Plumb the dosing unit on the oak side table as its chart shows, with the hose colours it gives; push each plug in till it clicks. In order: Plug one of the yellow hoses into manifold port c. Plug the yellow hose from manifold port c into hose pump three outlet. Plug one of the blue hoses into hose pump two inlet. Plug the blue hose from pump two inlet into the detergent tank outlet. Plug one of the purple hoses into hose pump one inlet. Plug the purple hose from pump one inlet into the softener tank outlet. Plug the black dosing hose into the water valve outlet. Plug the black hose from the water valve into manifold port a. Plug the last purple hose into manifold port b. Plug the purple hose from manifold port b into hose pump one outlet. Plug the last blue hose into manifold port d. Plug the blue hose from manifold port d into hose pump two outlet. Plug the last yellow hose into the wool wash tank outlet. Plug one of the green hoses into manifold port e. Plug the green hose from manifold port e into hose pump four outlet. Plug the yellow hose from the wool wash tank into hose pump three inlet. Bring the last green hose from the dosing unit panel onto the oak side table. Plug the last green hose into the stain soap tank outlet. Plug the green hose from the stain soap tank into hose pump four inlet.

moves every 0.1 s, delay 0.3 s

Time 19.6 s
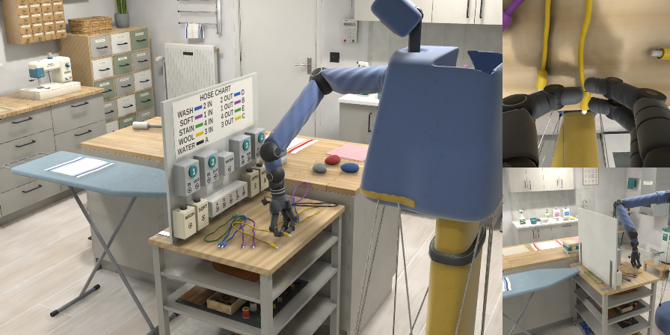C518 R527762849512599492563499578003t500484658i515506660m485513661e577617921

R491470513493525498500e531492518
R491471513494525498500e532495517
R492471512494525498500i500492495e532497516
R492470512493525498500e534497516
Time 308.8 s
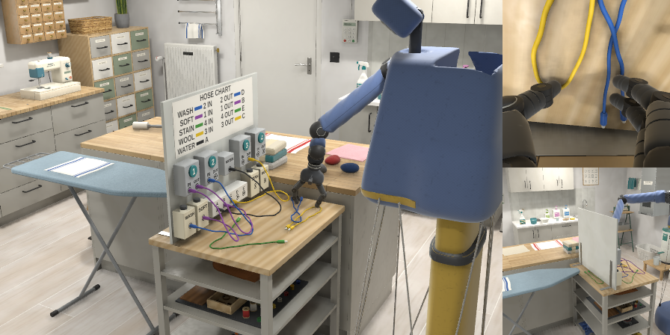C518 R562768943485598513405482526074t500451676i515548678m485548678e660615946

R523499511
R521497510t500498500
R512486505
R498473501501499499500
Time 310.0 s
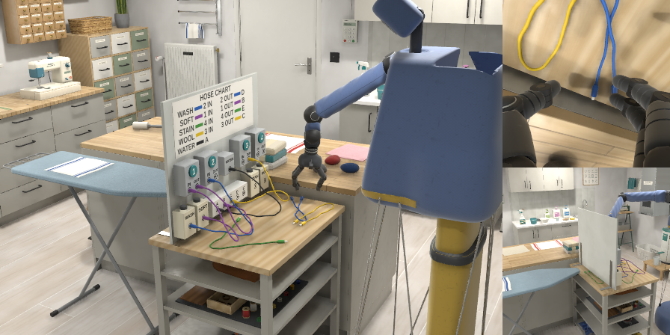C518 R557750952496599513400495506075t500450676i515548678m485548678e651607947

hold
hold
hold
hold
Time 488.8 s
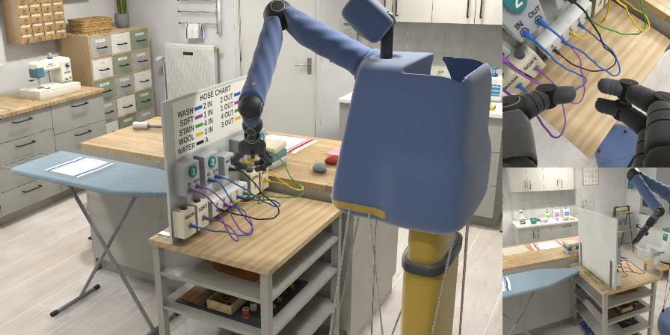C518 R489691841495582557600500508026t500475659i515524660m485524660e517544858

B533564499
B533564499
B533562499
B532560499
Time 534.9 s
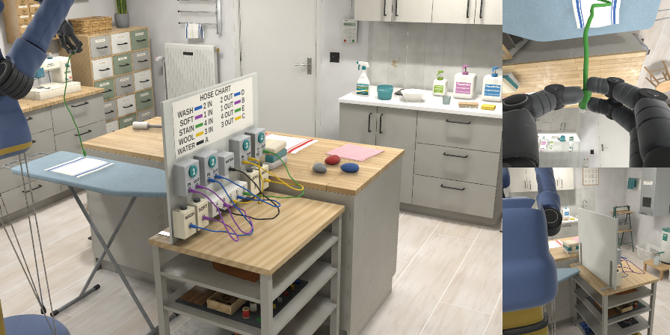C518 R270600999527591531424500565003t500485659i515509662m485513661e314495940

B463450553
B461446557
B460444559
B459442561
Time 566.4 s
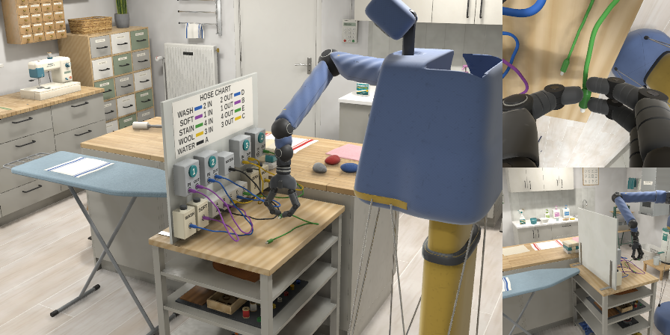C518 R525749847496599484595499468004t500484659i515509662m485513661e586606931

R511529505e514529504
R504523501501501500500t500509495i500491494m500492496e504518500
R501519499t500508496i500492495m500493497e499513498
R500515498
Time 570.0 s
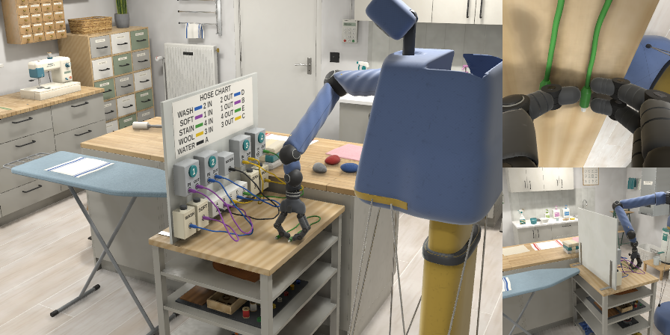C518 R536774853496599487593499462026t500474659i515523660m485523660e593625933

hold
Rt500500501
hold
hold
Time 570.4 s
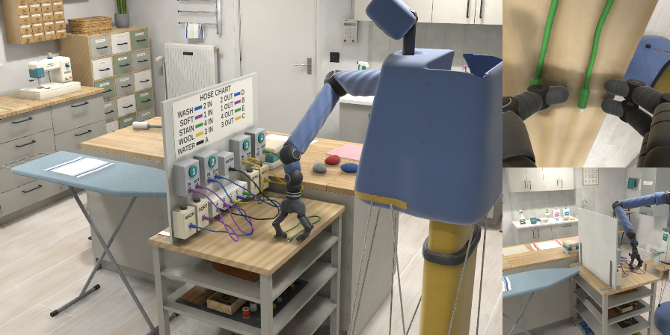C518 R536774853496599487593499462044t500466658i515533660m485532660e593625933

hold
R500490499t500506500i500495500m500495500
R499480500
R492472504500501500500i500495500
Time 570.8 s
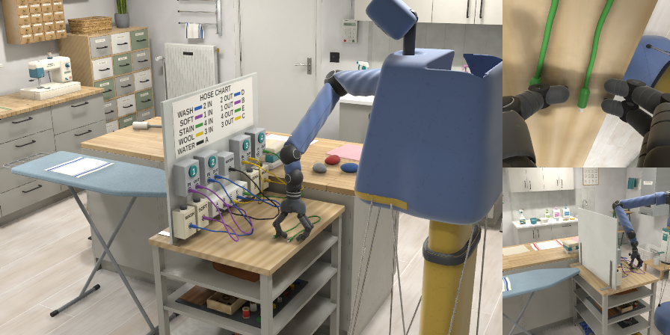C518 R536774853496599487593499462044t500466659i515533660m485532660e593625933

R483471508500502500500t500503500i500495500m500495500e500481502
R475475513499503499500t500502500i500495500m500495500e497480501
R472481515499504499500t500502500
R476486513500503500500t500499499i500499500m500499500
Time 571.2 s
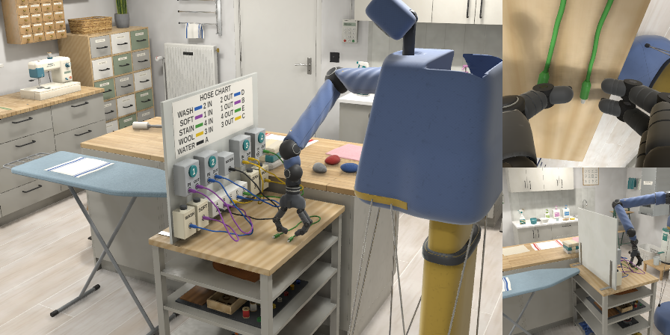C518 R534767853495599487592499462034t500472659i515528660m485528660e594621934

R483489509500502500500t500502498i500497499m500498499
R492493504t500500499i500499500m500499500
Rt500504499i500496499m500496499
Rt500501500i500499500m500499500
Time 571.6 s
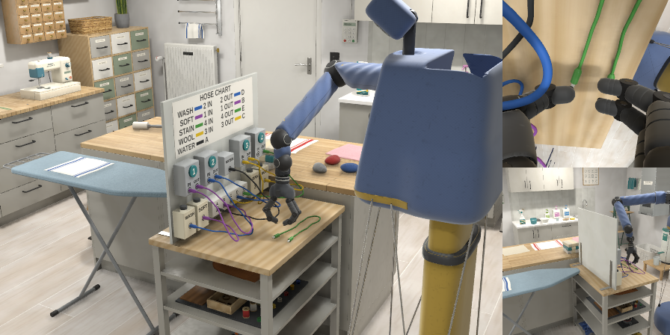C518 R523758860495599486590498457028t500473658i515524660m485524660e592614934

R500499498t500501501i500501501m500501501
R500500499500501500500
R499506499500504500500
R499513499501508500500i500501500
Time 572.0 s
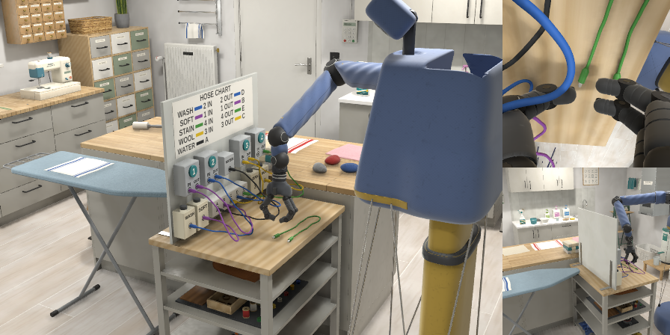C518 R522757861495599486590498457023t500476657i515521659m485521659e592613934

R500520500501512500500
R500524500500514500500e503521499
R500525500500512501500e501518498
R500523499501508501500e499517497
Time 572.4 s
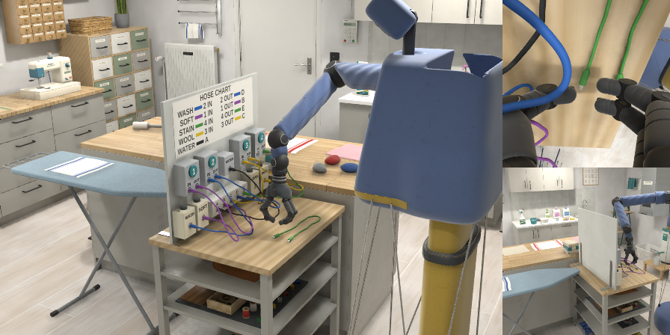C518 R521761861495599487586498449025t500475658i515523660m485523660e592618933

R500518499
R500513498500501500500
R500506499
R501501499
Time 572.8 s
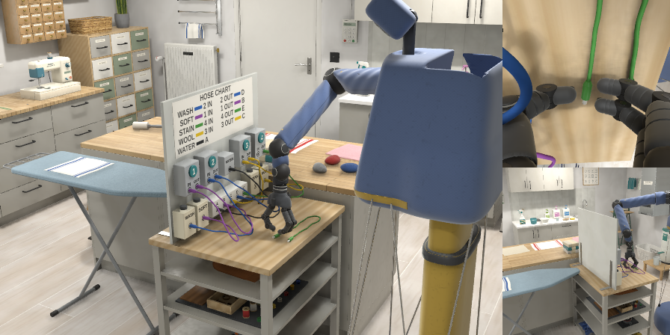C518 R521772862493599489578499437025t500475658i515523660m485523660e591625932

hold
Ri500501501
Rt500504500i500497501m500496500
R501501500t500505500i500496501m500495500
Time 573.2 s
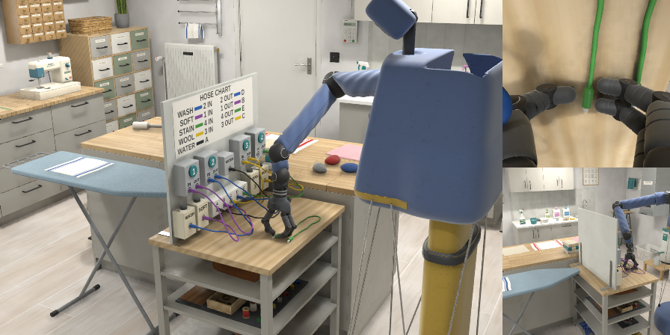C518 R521775861493599489577498437025t500475658i515523659m485523660e591626931

R502502501m500495500
Rt500504500i500496501m500495500
R501502500i500496501m500495500
Rt500503500m500495500
Rt500503500i500497502m500495500
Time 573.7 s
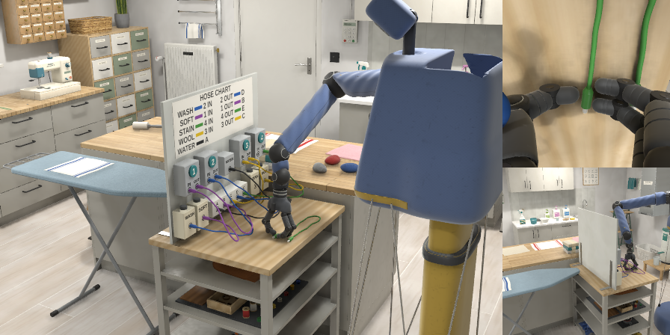C518 R521775862493599489577498437016t500480658i515519659m485518660e591626932

Rt500499501i500497502m500500499
Ri500497502m500501500
Rt500498500i500497501
Ri500496501
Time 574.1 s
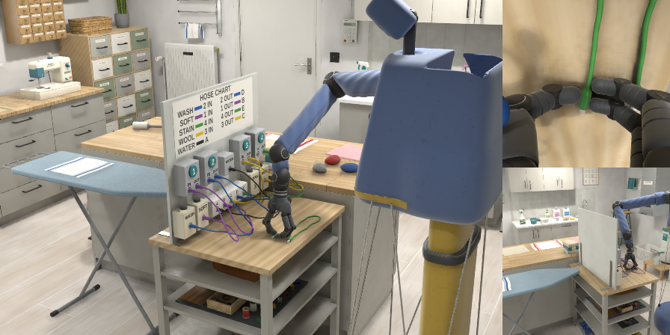C518 R521775862493599489577498437009t500483658i515515658m485514661e591626932

hold
Ri500497502
Ri500497502
Ri500497502
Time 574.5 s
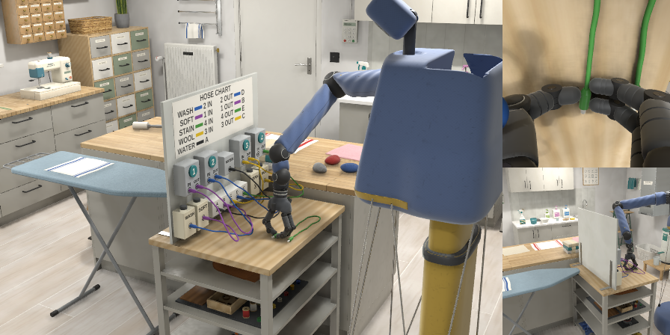C518 R521775862493599489577498437010t500481658i515512658m485515660e591627932

Ri500497501
Ri500496501
hold
hold
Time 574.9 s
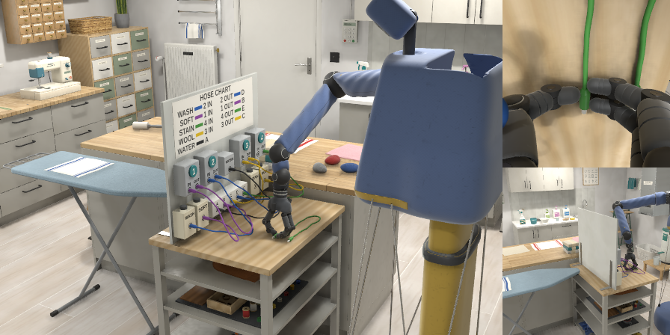C518 R521775862493599489577498437009t500480658i515510659m485515661e591626932

Ri500496501
hold
Ri500500501
Rt500506498i500498499m500495498
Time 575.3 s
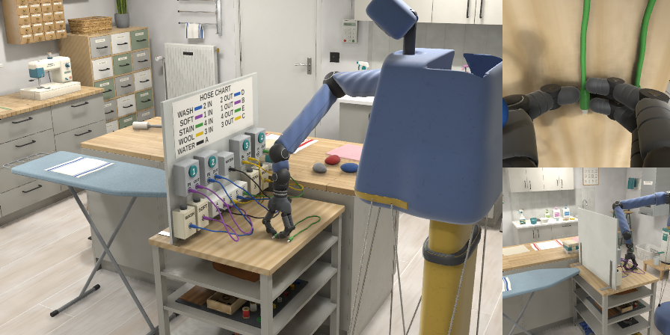C518 R521775862493599489577498437009t500480658i515508659m485515661e591626932

Rt500511495i500494497m500492496
Rt500515493i500491496m500489494
hold
Ri500490496m500490495
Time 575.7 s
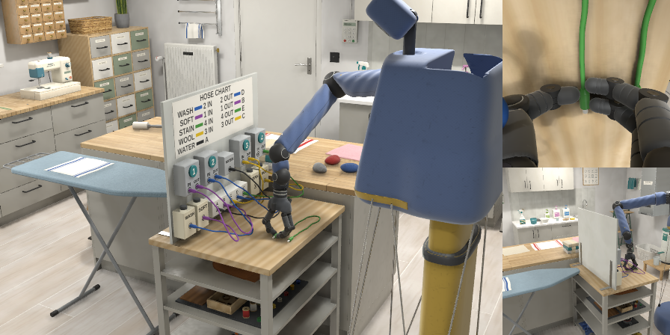C518 R521775862493599489577499437008t500480658i515508659m485515660e591626932

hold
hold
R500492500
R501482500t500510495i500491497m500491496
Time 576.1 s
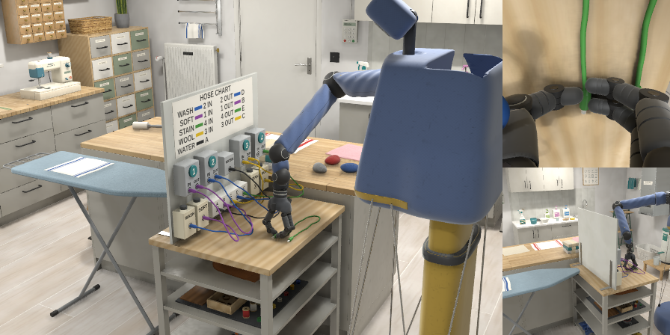C518 R521775862493599489577498437003t500485657i515508659m485513659e591626932

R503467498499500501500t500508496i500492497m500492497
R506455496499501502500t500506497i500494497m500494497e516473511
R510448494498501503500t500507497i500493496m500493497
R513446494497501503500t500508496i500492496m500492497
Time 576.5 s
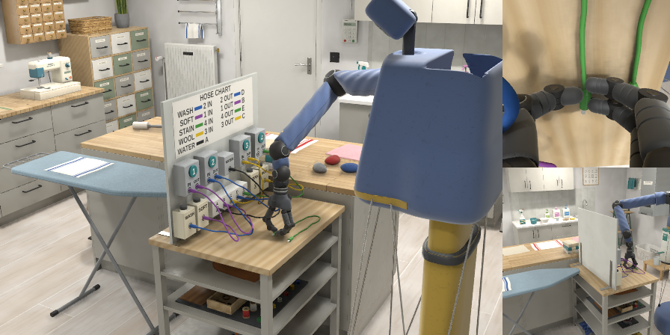C518 R521768862492599488577499436003t500484658i515507660m485513660e594623933

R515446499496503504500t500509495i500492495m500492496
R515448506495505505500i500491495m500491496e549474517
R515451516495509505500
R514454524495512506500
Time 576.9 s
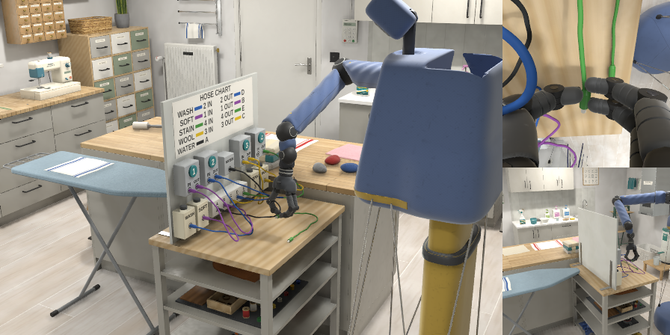C518 R526746861486598485575501434004t500484658i515507661m485513660e607610940

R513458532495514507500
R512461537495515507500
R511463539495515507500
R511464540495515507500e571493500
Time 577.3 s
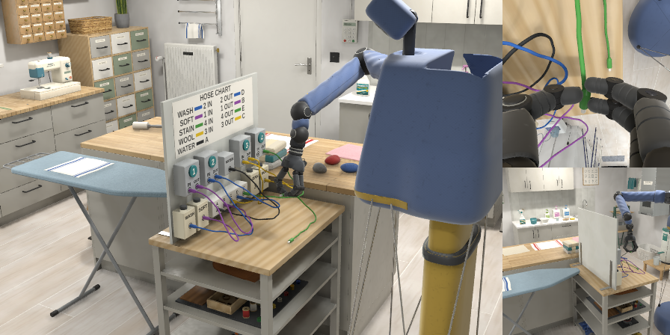C518 R532726870474595481563502423003t500484658i515507661m485513660e634602946

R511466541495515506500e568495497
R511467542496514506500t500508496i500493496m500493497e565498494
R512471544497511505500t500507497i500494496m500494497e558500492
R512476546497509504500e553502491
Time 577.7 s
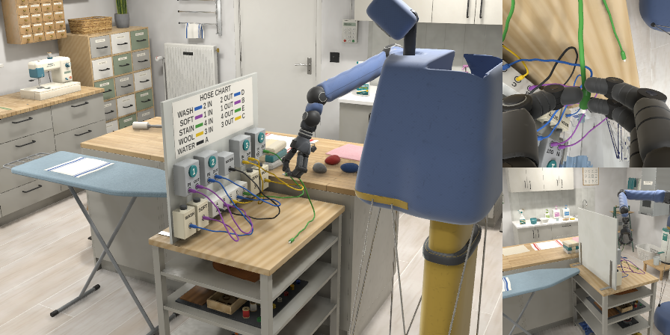C518 R537711888460590482544501410003t500484658i515507661m485513660e663600947

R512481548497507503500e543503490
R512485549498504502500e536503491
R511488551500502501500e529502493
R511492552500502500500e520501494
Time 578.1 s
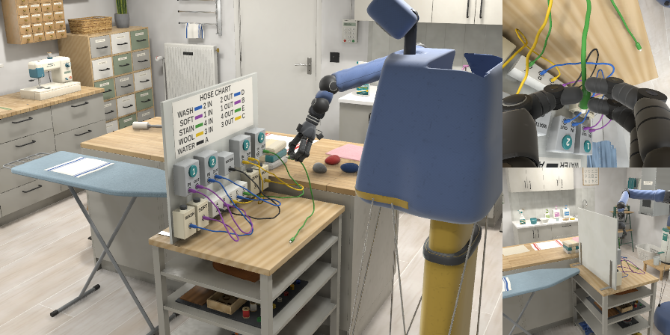C518 R542701908452586483531499405004t500484658i515507661m485513660e685600944

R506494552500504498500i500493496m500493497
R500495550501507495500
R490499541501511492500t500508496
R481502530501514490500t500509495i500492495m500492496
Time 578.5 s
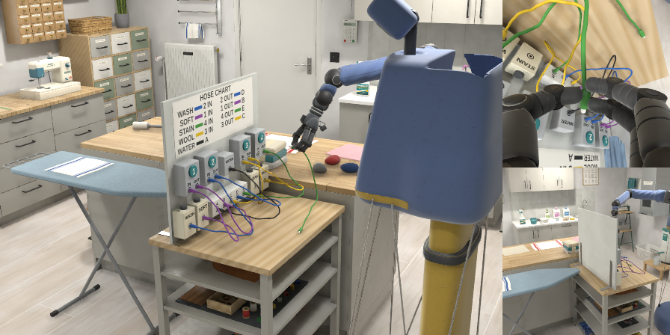C518 R546697929451586483528498404004t500484659i515507661m485513660e693600942

R475505518501515489500t500510495i500491495m500491496
R473507510502516489500e446489510
R473512507502517489500e443490508
R473519506501517490500e442495506
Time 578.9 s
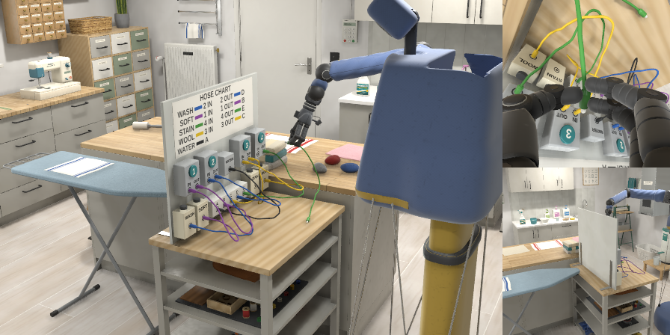C518 R540698947460591491509495401003t500484659i515507661m485513661e679597945

R476531506500517491500e445504504
R477539506500517493500e448509502
R481548504500515495500e454517500
R484550502500514496500
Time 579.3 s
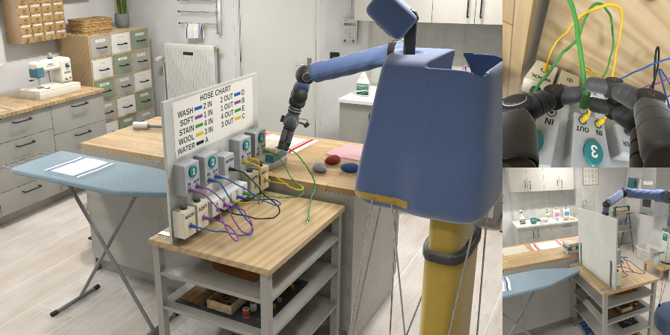C518 R529707951473596499483495402003t500484659i515507661m485513661e656594947

R487551501500513498500
R488550501500512499500e468526498
R487547502500510499500e469525496
R485542503500507500500e471524495
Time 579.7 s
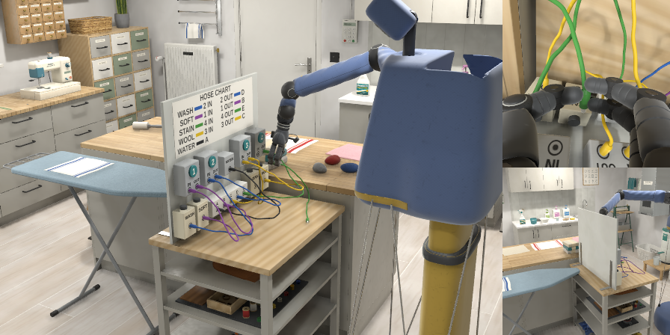C518 R521729953480598503463495407003t500484659i515507661m485513661e639602947

R484536503500504500500
R484530504
R486524503
R489519503
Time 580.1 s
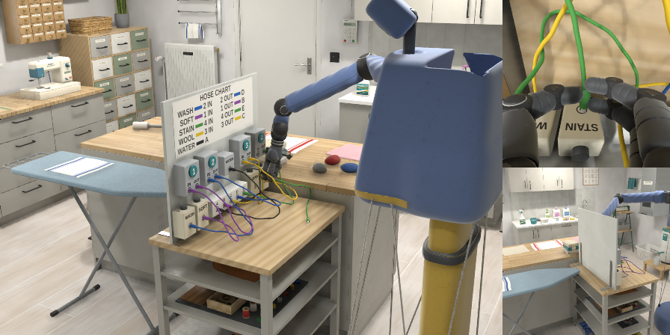C518 R515747956482598504453495412003t500484659i515507661m485513661e626611945

R493510501t500509496i500492496m500492496
Rt500507496i500493496m500493496
hold
Rt500508496
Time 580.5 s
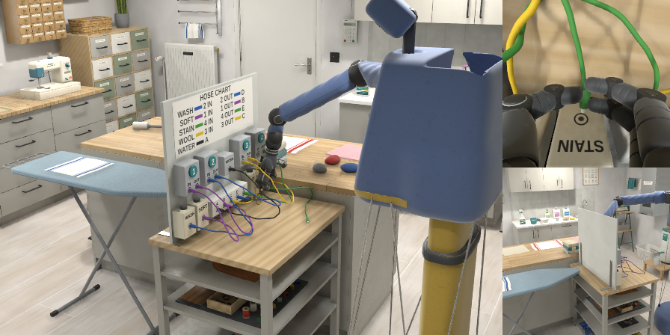C518 R510756957482598504453495412003t500484659i515507661m485513661e620617943

hold
hold
hold
hold
hold
